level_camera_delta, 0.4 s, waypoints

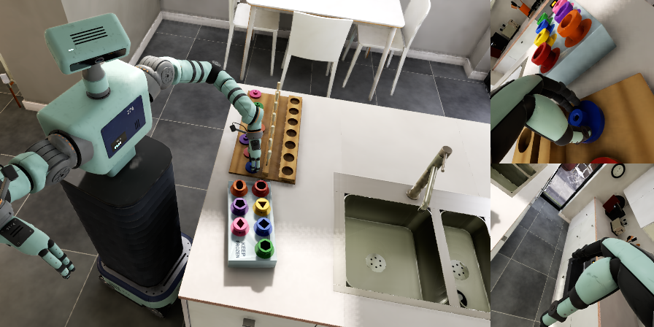R -317 657 290, 0 100 0, 89 0 -46, 81, tips 13 -10 103, 18 89 104, 3 90 105. L 114 1125 917, 1 100 0, -26 0 97, 33, tips 13 -17 104, 20 -62 105, 5 -62 105. Base. Camera 1160, 6 77 63, 100 -8 0

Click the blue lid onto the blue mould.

R500500500500500501500 L500500500500500500489t500495500i500507500m500506500 B500500500
